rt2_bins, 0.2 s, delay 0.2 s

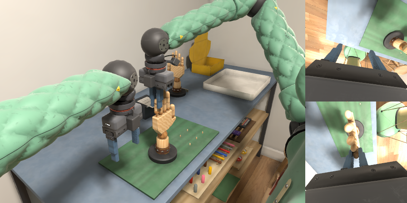R 556 -99 251, 0 -1 -100, -99 10 0, 15. L 534 103 206, 0 0 -100, 0 -100 0, 81. Camera 180 493 603, 50 -75 -44, -84 -54 -3

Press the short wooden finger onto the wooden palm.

0 128 128 126 128 128 128 255 128 128 128 128 128 128 66
